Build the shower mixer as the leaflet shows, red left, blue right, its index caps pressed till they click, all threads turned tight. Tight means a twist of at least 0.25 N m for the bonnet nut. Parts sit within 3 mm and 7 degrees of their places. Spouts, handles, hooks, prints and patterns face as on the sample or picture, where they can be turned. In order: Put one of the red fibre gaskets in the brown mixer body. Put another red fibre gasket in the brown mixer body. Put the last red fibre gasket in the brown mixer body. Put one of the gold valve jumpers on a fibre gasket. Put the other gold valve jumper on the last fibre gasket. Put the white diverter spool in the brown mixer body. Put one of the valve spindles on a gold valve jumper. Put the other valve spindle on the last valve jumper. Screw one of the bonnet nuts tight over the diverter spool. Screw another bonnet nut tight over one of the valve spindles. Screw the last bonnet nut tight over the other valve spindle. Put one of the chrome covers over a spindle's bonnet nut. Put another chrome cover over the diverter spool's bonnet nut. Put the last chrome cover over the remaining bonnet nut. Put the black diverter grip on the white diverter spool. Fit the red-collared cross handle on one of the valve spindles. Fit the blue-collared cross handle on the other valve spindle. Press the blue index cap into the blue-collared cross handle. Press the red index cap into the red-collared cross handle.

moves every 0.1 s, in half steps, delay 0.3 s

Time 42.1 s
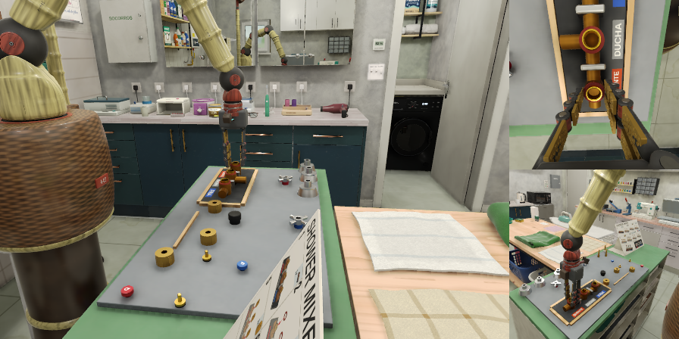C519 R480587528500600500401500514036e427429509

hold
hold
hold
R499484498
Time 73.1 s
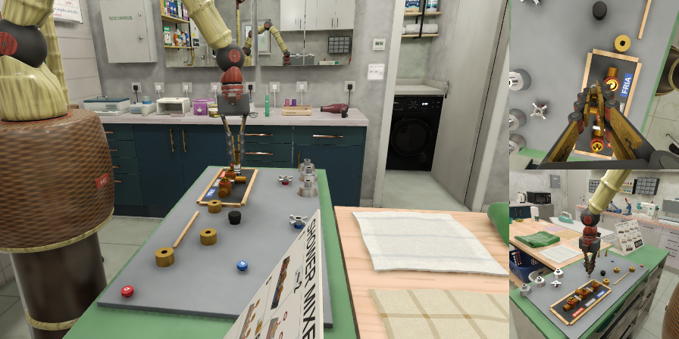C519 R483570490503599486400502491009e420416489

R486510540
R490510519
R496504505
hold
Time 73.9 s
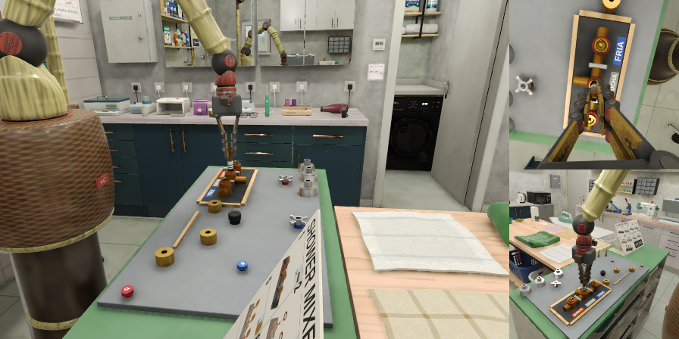C519 R478573508502599488400501495009e418417501

R498498497
R499498494
hold
R498496497
hold
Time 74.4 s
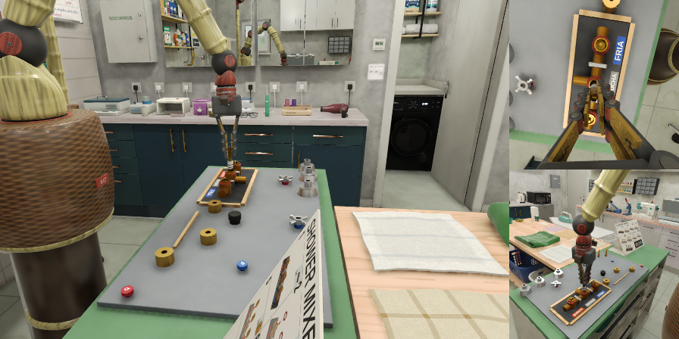C519 R478573508502599488400501495009e418417501

hold
R495504496
R495514496500498500500
R495522496
R498524497
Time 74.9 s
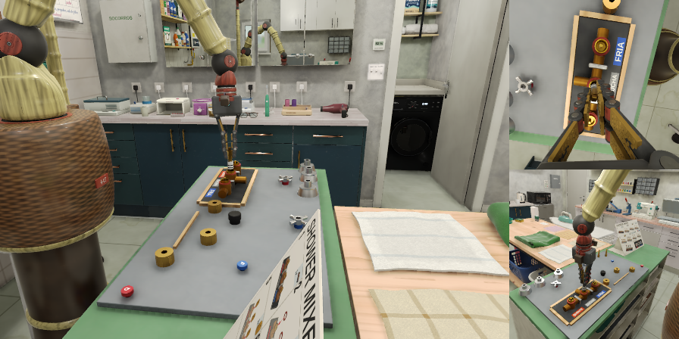C519 R478574507502599488400501495009e419417501

R495524499
R492524498
R492522498
R491522496
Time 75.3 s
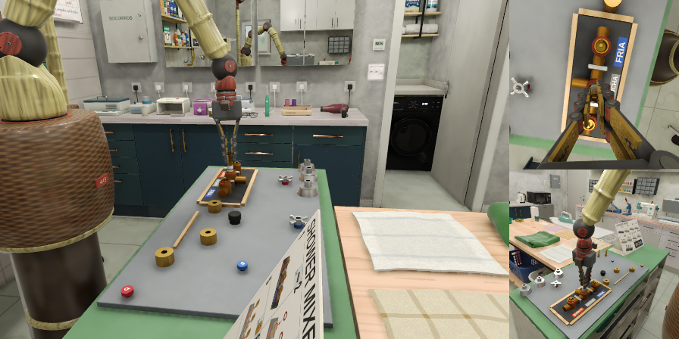C519 R477577507502599487400501494009e421420501

Re526516508
R491524496
hold
hold
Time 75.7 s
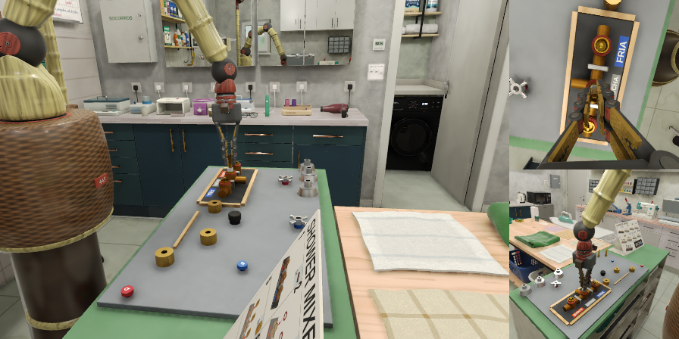C519 R477579507502599487400501494009e422421501

R489528497
R486534496
R484540496
R484544496
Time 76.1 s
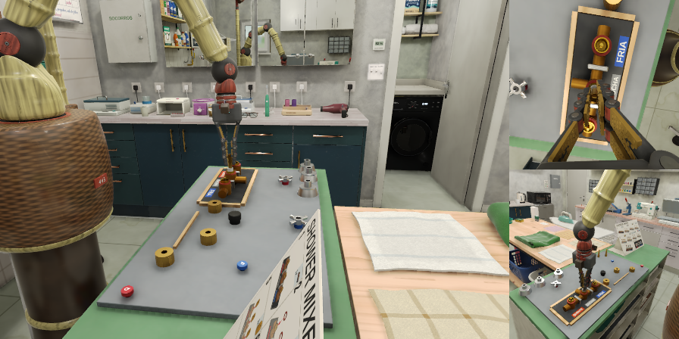C519 R477579507502599487400501494009e423421501

hold
hold
R485538495
R487530494
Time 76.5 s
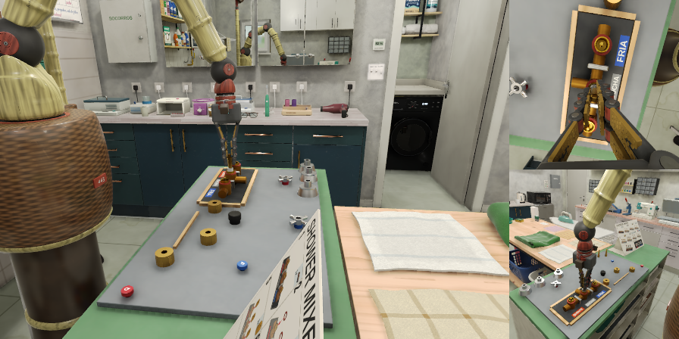C519 R477579507503599488400502494009e423422502

R490522494
R493512495499500503514
R494506497
R495502496
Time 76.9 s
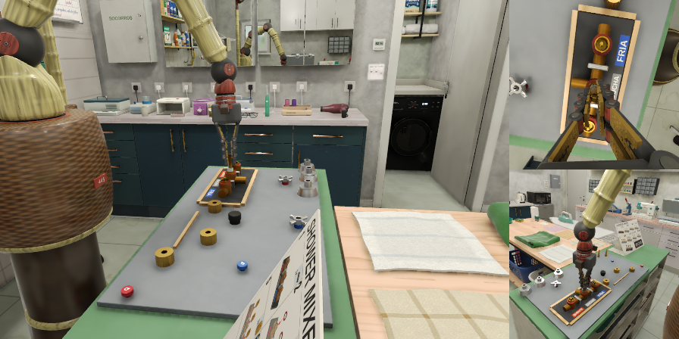C519 R477579507503599488400502494009e423421501

hold
hold
hold
hold
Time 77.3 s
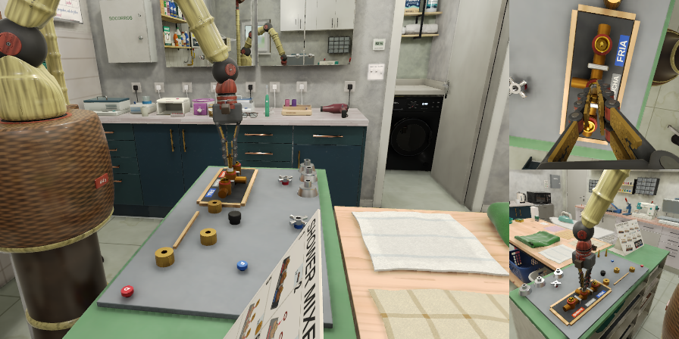C519 R478580507501599488400501494011e422421501

hold
hold
hold
R497484499
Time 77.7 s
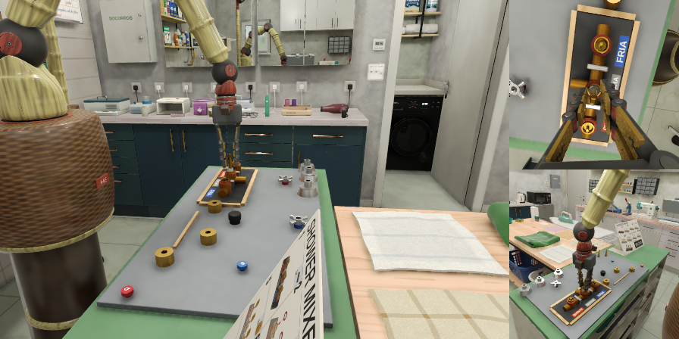C519 R477580507501599488400501494023e422421501

R497468499
R498440497
R498424489500500500504
R507430457500496500500
